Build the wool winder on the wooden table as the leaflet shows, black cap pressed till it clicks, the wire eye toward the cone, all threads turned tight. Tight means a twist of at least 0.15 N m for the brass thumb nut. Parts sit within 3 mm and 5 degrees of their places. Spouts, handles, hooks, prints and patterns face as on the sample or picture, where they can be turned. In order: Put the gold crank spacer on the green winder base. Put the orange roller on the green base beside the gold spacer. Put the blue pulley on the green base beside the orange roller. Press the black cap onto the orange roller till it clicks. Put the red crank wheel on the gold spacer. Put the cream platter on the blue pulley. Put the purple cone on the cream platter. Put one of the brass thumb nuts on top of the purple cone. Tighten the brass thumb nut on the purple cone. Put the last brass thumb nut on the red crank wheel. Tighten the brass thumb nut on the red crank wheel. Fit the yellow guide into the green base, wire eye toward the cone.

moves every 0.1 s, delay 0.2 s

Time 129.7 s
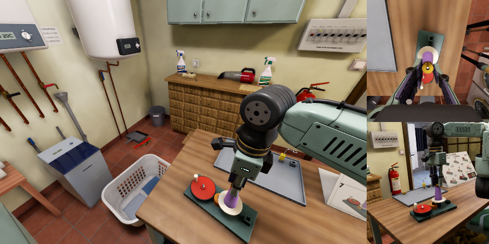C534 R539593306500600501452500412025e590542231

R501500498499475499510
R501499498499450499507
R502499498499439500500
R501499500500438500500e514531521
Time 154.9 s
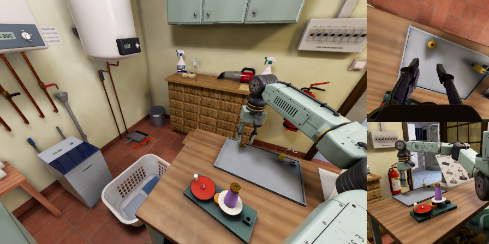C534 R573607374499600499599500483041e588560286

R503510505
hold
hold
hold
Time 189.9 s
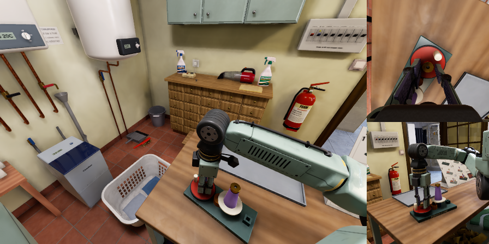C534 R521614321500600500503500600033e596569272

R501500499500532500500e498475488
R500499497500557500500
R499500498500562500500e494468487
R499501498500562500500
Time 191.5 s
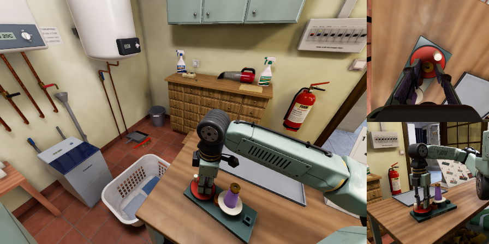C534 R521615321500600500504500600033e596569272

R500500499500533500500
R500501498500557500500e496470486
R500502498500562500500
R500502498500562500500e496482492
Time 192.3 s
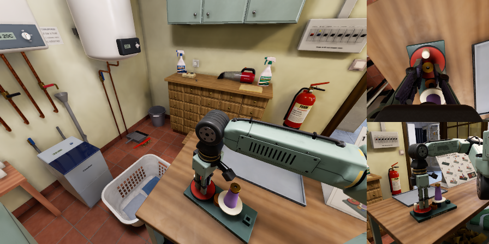C534 R520615321500600500580500559025e593554267

hold
hold
hold
hold
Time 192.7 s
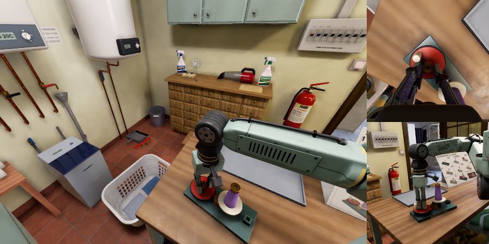C534 R520615321500600501598500518025e592551266

hold
R501501499499475500510
R501499499499450500508
R502499500500438500500e508533511
R502500501500437500500
R501500502500438500500e504530512
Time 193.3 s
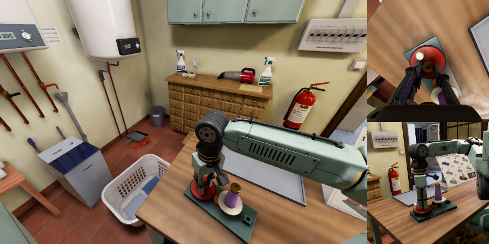C534 R520615320500600500587500550029e594557268

R500500502500438500500e501521510
R500500502500437499500e500508506
R499500502500446499486e500498502
R500500501500489500500e499486495
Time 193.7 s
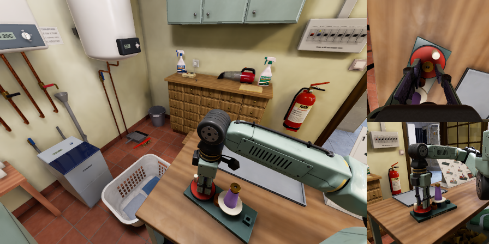C534 R521614321499600500515500599033e596569272

R500501499500533500500
R500502497500557500500e497473487
R500503498500563500500
R499503498500562500500
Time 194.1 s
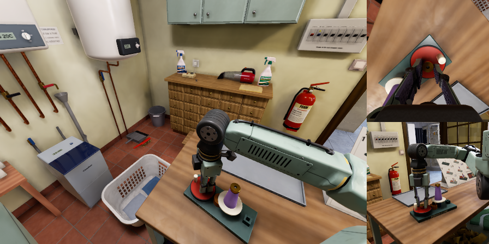C534 R521615321500600500493500600026e595565271

R499503498500562500493e496485494
R499503498500562500504e499494497
R499502498500555501510e500501500
R500501499499513501508
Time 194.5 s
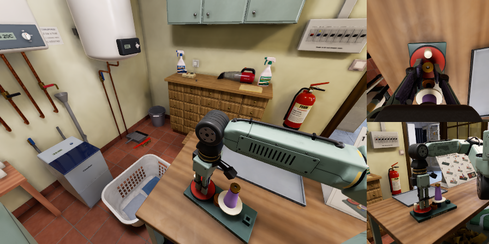C534 R521615321500600501573499568025e593554267

R501498500499466500500
R501498502500443500500e505529512
R501499502500438500500
R501500502500437500500e503529512
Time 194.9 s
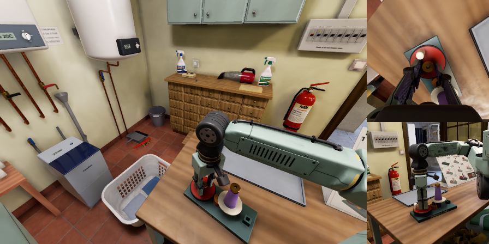C534 R521615320500600500587500550033e595559268

R501500502500438499500e501511506
R500500502500438499500e500501503
R499500501500447500486e499493499
R500501500500488500500e499484493
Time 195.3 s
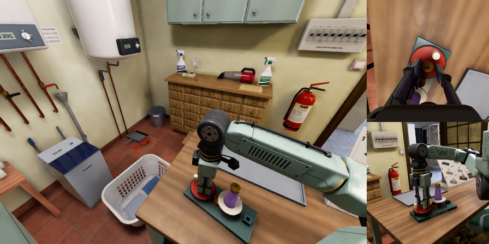C534 R521615321500600500514500599033e596569272

R501501499500533500500
R500501498500557500500e496471487
R499502498500561500500
R499502498500563500500e495477490
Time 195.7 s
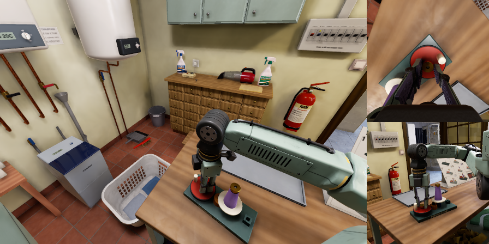C534 R521615321500600500504500600027e595560269

R499502498500561500492e497488494
R498502498500561500500e500498499
R498502499500554500510e500500501
R500500500500495500506e500500500
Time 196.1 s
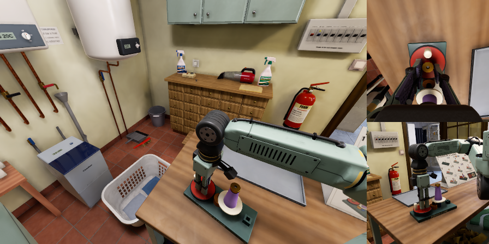C534 R521615321500600500574500567026e593554267

Re500500499
hold
hold
hold
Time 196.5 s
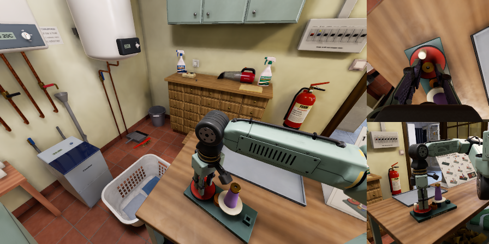C534 R520615320500600500584500554033e593554266

R500501500500514500480e501504502
R500501500499525500500e502507504
R499501500499519500500
R500500500500508500500
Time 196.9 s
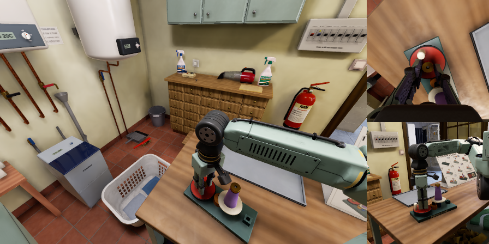C534 R520615320500600500590500543028e593554267

hold
hold
R500500500500500500510
R500499500500497500507
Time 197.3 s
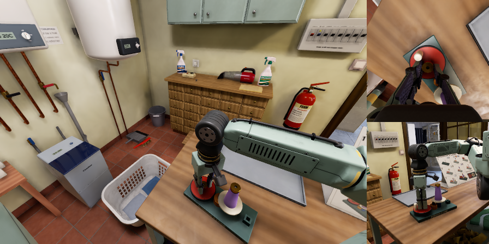C534 R520615320500600500595500531026e594555267

R500499500500484500500
R500499500500470500500
R501500501500463500500
R501500501500465500480e503516506
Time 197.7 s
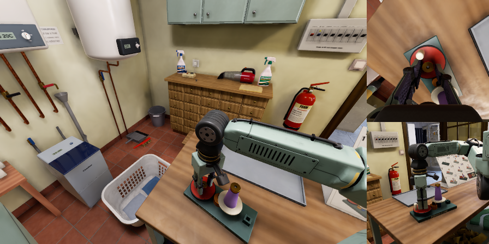C534 R520615320500600500589500546033e594557268

R501500500500477500500
R500500500
hold
R500500500500500500500
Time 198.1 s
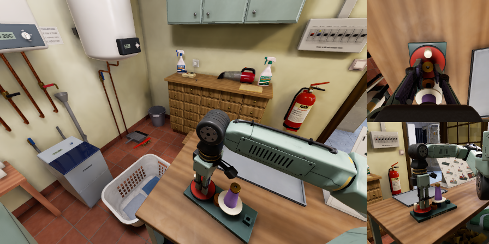C534 R521615321500600500564500577026e595563270

hold
R500500500500502500500
R499501499500514500500
R499502499500525500500
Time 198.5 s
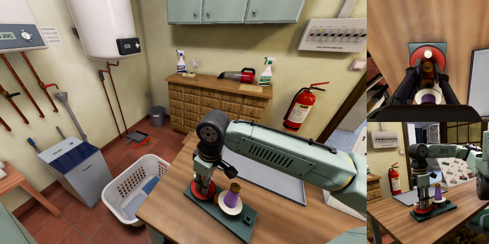C534 R521615321500600500564500576025e595563270

R499502499500521500500
hold
hold
hold
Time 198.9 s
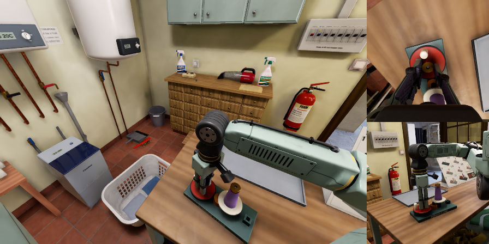C534 R520615321500600501581500559026e595561269

R500500500500500500500
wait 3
R500500500500500500510
R500500500500500500508
hold
hold
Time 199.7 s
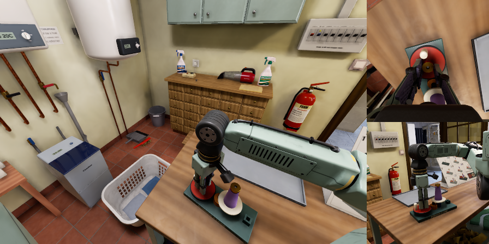C534 R520615321500600500581500559030e595561269

hold
hold
R500491500499501500500
R502481500
R510470503500500500500
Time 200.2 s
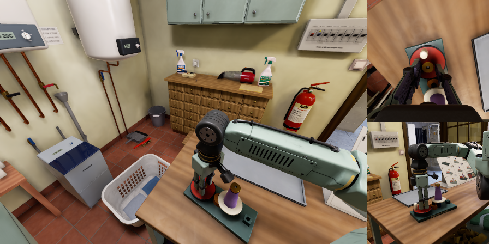C534 R520615321500600500581500559034e595561269

R521465508500498500500
R534471514500496500500e504500485
R545483518500495500500e505504482
R550492519500494500500e503496478
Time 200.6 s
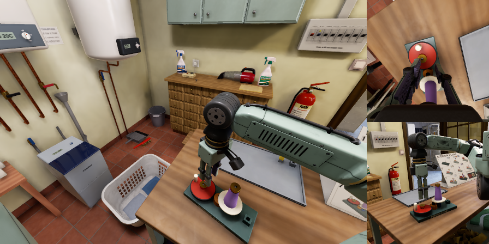C534 R526602323500600500580500560034e595558267

R551496519500494499500e502496481
R551497520500494499500e503503488
R551498520500494499500e501499491
R552498520500494499500e499492491
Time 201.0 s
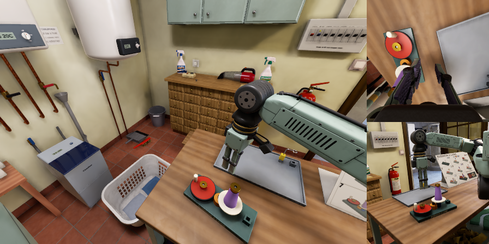C534 R547598331499600500575501567034e596558259

R551497520501494499500e499495496
R551497520501494499500e501504502
R551498520500494499500e501506507
R551498520500494499500e500504510
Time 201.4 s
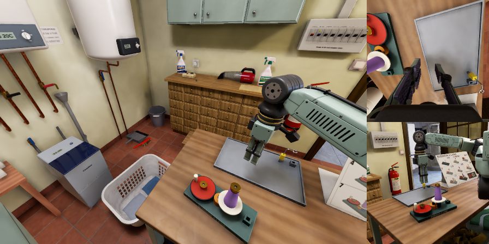C534 R569597340499600500568501573034e597557256

R552497521501494499500e499503513
R551497520501494499500e498502516
R552498520500494499500e496502520
R548499520500495499500e495502523
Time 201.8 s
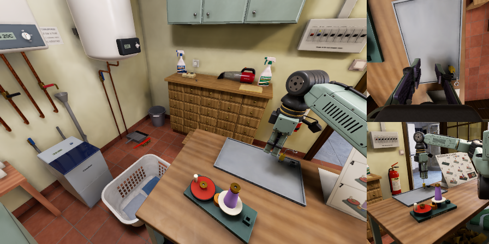C534 R590596348499600500562501579034e597559260

R544501518501495499500e495501522
R532506513501496499500
R518511507
R507509504
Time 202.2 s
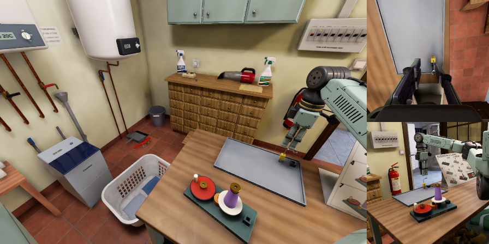C534 R610596356498600500555501583034e594561271

hold
R500500500
R500500500500500499500
R500502500
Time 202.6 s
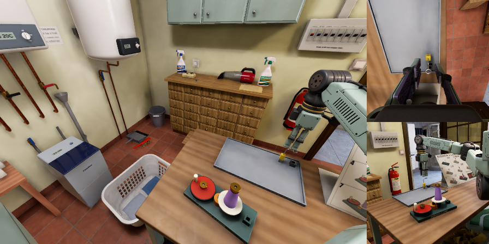C534 R612598357499600500555500584034e594562272

R499509501
R499518502500499500500
R500527502
R500532501e504513495
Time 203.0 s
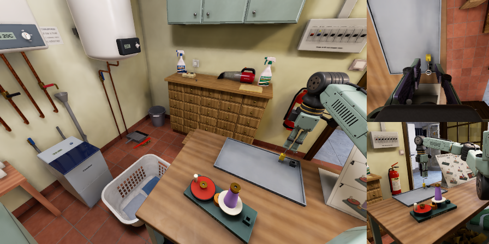C534 R612601357500600500555500584034e595563271

R500531500
R500526499
R500519500
R500512500
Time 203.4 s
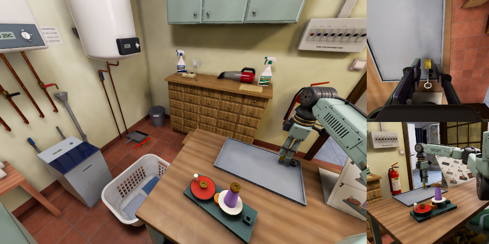C534 R612613357500600500554500584034e596568270

R500506500
R500502500
hold
R500500500500500500476
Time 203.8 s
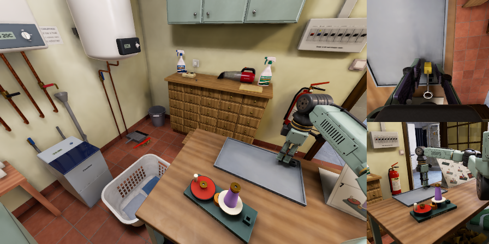C534 R612617357500600500554500584034e597571269

hold
hold
hold
hold
hold
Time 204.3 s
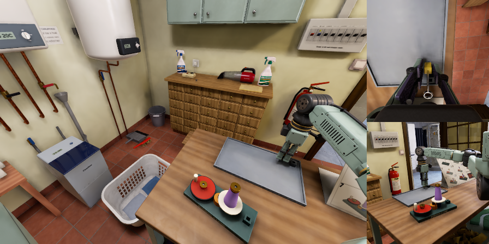C534 R612617357500600500554500584016e597571269

hold
R500500500500500500493
hold
R500500500500500500504
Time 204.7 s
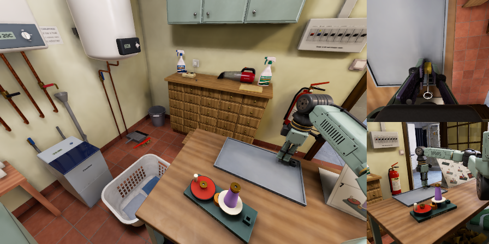C534 R612617357500600500554500584016e597571269

hold
hold
hold
hold
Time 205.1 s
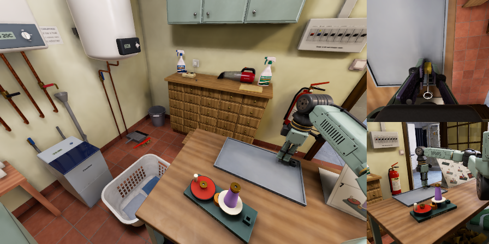C534 R612617357500600500554500584016e597571269

R500492500
R500483500
R497476497500505500500
R491475492500513500500
R481482482500528500500e502485479
R473489472500542500500e504486469
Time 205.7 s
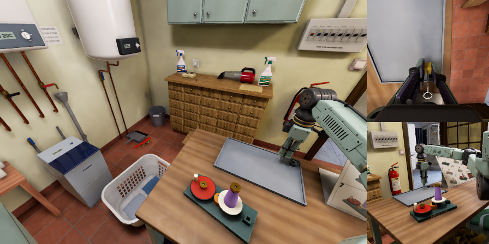C534 R611611357500600500556500583016e597569269

R468495467500550500500e504489464
R466497466500552501500e503491464
R466499466500552502500e501490466
R466498466500552502500e498486467
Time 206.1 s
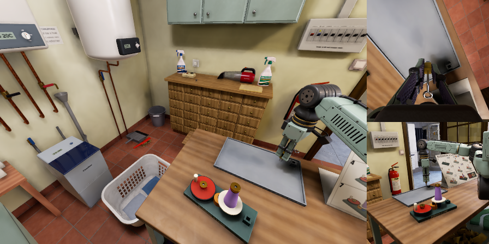C534 R601606347501600501591498542016e598563258

R466498466500552501500e495483468
R465498466499553501500e493481468
R466499467499552502500e491481470
R466499467500552501500e494492471
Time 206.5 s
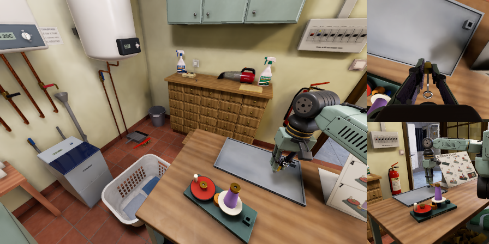C534 R587605332501600501595499468016e597558243

R466498466500552501500e493493472
R465498466500553501500e495498473
R467498467500551501500e494498474
R467499467500552501500e494500476
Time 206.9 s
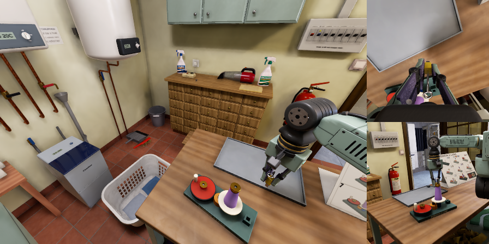C534 R571605316501600500539500408016e593552228

R467498467500552501500e490494475
R468500468500549501500e491496477
R475506475500538501500e492497482
R483511484500526502500
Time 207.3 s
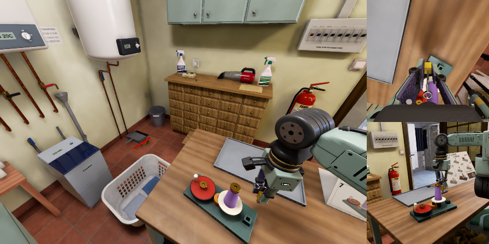C534 R557604302502600501466501406016e590550217

R492511493499513502500
R497507498
R500503500500500500500
R500501500
